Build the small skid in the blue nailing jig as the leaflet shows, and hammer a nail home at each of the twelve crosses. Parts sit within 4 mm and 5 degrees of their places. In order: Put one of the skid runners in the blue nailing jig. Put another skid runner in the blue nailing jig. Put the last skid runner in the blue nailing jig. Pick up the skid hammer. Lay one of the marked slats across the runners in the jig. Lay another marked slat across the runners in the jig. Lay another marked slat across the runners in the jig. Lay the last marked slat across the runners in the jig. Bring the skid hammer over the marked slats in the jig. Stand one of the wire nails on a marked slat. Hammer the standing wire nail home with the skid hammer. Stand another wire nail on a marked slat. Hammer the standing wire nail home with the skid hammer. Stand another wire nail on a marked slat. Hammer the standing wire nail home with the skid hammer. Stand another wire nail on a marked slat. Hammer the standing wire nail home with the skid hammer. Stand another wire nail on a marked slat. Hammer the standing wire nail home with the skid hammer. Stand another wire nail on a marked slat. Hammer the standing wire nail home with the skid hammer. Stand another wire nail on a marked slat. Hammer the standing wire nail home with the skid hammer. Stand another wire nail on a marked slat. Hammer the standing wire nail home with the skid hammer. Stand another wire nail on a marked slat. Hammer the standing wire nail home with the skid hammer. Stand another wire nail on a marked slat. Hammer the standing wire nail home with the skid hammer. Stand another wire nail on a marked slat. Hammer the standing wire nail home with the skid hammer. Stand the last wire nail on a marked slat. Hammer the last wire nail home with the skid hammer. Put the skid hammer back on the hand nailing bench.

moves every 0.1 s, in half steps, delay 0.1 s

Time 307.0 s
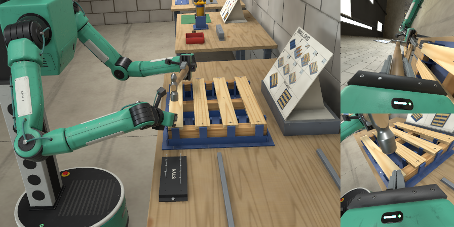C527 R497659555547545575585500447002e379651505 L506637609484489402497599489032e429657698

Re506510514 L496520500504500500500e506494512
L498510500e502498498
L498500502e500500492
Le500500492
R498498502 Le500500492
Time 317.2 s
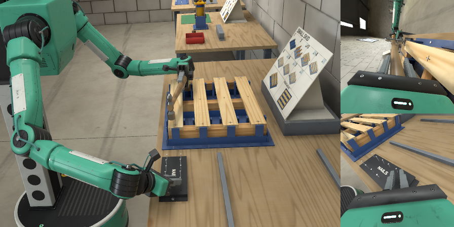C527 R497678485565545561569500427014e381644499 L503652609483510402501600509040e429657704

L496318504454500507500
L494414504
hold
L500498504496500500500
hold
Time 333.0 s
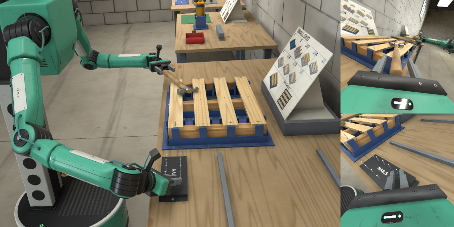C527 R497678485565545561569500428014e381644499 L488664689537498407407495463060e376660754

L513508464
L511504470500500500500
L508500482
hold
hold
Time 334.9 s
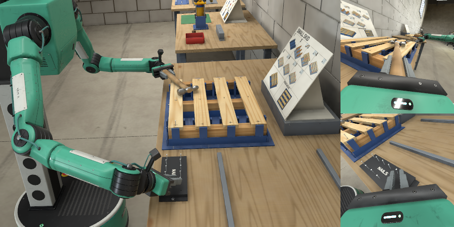C527 R497678485565545561569500428014e381644499 L491665680538498407408508462032e380663748

L492484498515500464500
L490484498513498464500
L488484498513498464500
L488482496515500464500
L488484496515500464500
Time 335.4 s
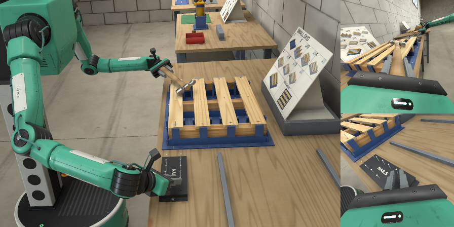C527 R497678485565545561569500428014e381644499 L489661679538498407417544465032e377665746

L486488496513498464500
L486488496513498464500
L486486496515500464500
L484488496513500464500
L484492494513498464500
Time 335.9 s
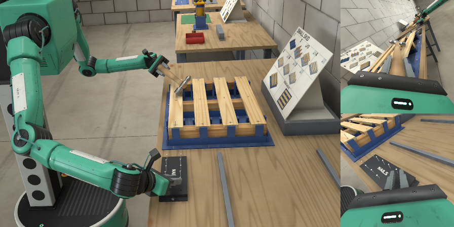C527 R497678485565545561569500428014e381644499 L486658677537499407437573474032e374666744

L484492494513498464500
L484492494513500464500
L482492494513500464500
L482494494513498466500
L484496496513498468500
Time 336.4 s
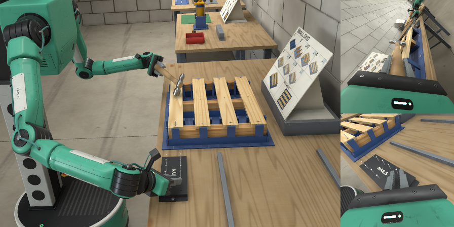C527 R497678485565545561569500428014e381644499 L481657676537498407466593484032e370668740

L484498496513500468500
L484500496511500468500
L484500496511500470500
L486500496509500474500
L490490498506500482500
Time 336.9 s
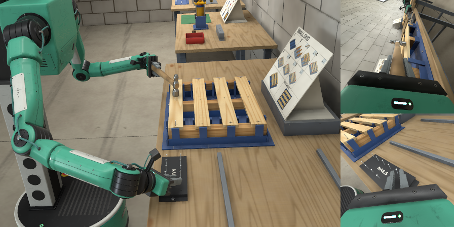C527 R497678485565545561569500428014e381644499 L478656674538498407495600496032e366670737

L494472500502500492500
L498458502
L498454502
L498464500
L498478500
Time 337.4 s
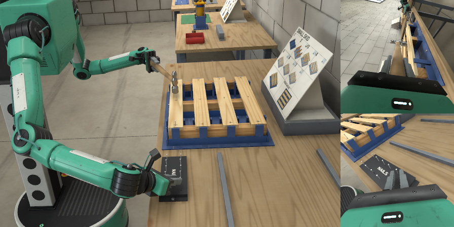C527 R497678485565545561569500428014e381644499 L477649674538501407500600501032e367669740

hold
L498494502492500496500
hold
L498496502492500496500
hold
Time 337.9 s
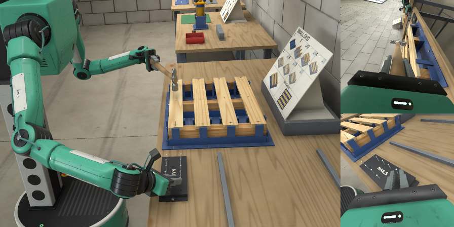C527 R497678485565545561569500428014e381644499 L477648674538499407500600499032e367669739

hold
L498468500
L500440492494502496500
L513436462492510496500
L528452431490518498500
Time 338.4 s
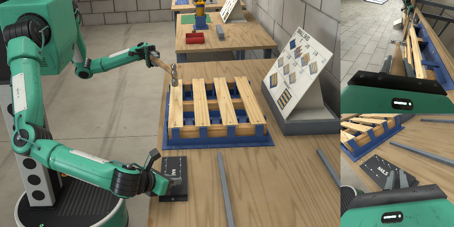C527 R497678485565545561569500428014e381644499 L478641672536499407501600499032e369668741

L538470411492522498500
L539484403494522496500
L539490401492522496500
L537492401492524498500
L537492403492524498500
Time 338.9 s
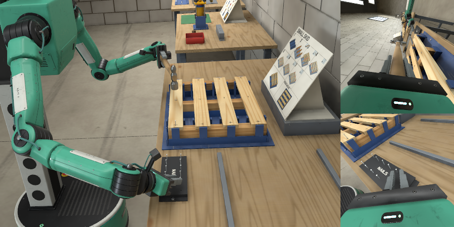C527 R497678485565545561569500428014e381644499 L488636647516497401501600497032e394668732

L539492403492522498500
L539492403492522500500
L539492401492522500500
L539492403492522500500
L536498409492520500500
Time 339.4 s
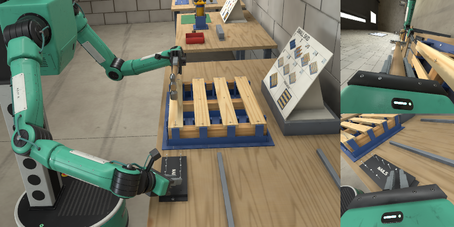C527 R497678485565545561569500427014e381644499 L500636620493496400500600496032e419663713

L524518439492514500500
L511534472494506500500
L502524494
L498502502494500500500
L496494502
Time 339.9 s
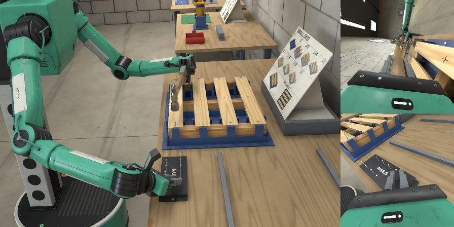C527 R497678485565545561569500428014e381644499 L505641609484496401500600496032e429657700

hold
L498494500494500502500
L498494502
L496476502490500502500
L494446502486500502500
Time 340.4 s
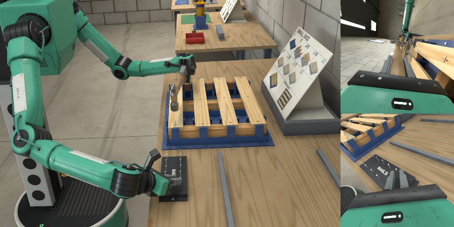C527 R497678485565545561569500428014e381644499 L505641609483495402499600496032e429657700

L492424500484500502500
L490418500484502502500
L494520498512500498500
L504702494564500488500e515486540
L504672500550500493500e513488532
